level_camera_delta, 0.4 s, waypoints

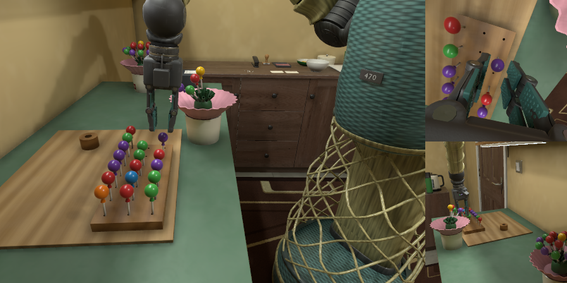R -115 257 590, -8 100 -4, 99 9 5, 29. Camera 380, 1 46 89, 100 -2 0

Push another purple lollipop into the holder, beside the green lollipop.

R500530501499500500500
